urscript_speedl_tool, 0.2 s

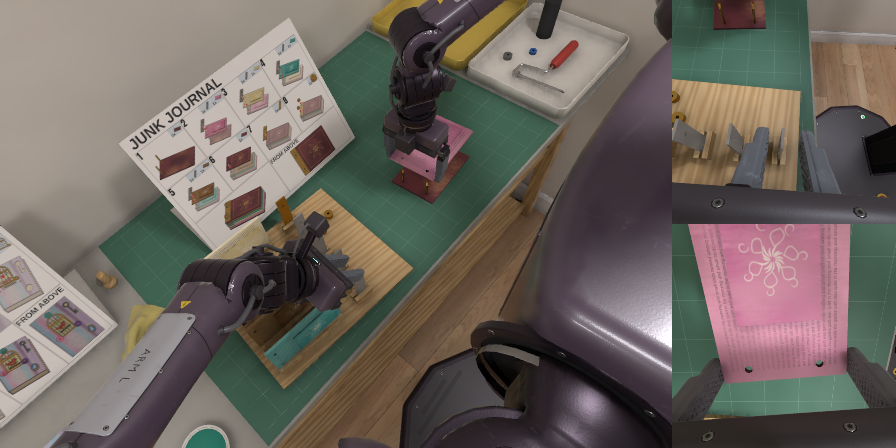R 62 739 577, 0 100 -1, 78 0 -62, 105. L -68 681 325, 48 77 43, 67 -1 -74, 26. Base. Camera 831, -11 85 51, 99 13 0

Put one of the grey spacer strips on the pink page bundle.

speedl(in_tool([0.003, 0.000, 0.044, 0.00, 0.02, 0.02]), a=5) # right
rq_move(46) # right
speedl(in_tool([-0.041, -0.001, 0.050, 0.00, 0.00, 0.03]), a=5) # left
rq_move(194) # left
set_base([0.000, 0.000, 0.00])
